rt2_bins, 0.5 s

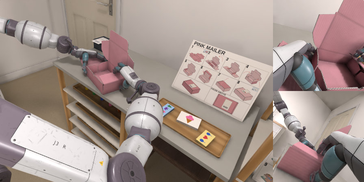R 758 -76 74, 19 75 -63, 16 61 78, 69, tips 21 8 154, 30 97 154, 6 99 154. L 784 133 34, -13 -81 -57, -99 16 0, 119, tips 21 24 145, 30 -145 144, 5 -137 150. Base. Camera 135 -665 641, 64 47 -60, 64 -76 9

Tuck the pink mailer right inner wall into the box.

0 127 126 123 129 128 128 157 128 132 128 128 123 128 128 124 129 128 128 128 128 128 128 0 128 128 128 128 128 128 128 128 128 128 128 128
